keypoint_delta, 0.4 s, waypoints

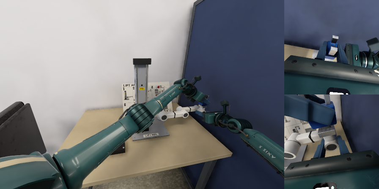R 372 333 517, -17 28 95, 98 0 18, 34. L 379 254 513, 83 53 15, 18 1 -98, 27. Base. Head 28 22. Camera 482, 0 38 93, 100 0 0

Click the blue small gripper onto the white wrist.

R499497500535502506469502494 L500508499495500527505500473 B500500500 E499500
